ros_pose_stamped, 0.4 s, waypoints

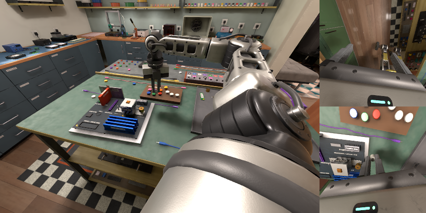R 390 -467 130, 0 0 -100, -72 -69 0, 14. L 380 384 317, 0 0 -100, 0 -100 0, 110. Base. Head -55 40. Camera 89 -70 439, 44 -63 -64, -82 -57 0
right_pose: {position: {x: 0.3899, y: -0.4666, z: 0.1305}, orientation: {x: 0.920, y: -0.392, z: 0.000, w: 0.003}}
right_gripper: {position: 0.0138}
left_pose: {position: {x: 0.3804, y: 0.3841, z: 0.3172}, orientation: {x: 1.000, y: 0.001, z: 0.000, w: 0.000}}
left_gripper: {position: 0.1100}
base: {forward: 0.0000, left: 0.0000, turn_left: 0.000}
head: {pan: -0.958, tilt: 0.697}

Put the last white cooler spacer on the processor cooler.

right_pose: {position: {x: 0.4938, y: -0.3479, z: 0.1348}, orientation: {x: 0.928, y: -0.374, z: 0.000, w: 0.000}}
right_gripper: {position: 0.0000}
left_pose: {position: {x: 0.3804, y: 0.3841, z: 0.3173}, orientation: {x: 1.000, y: 0.001, z: 0.000, w: 0.000}}
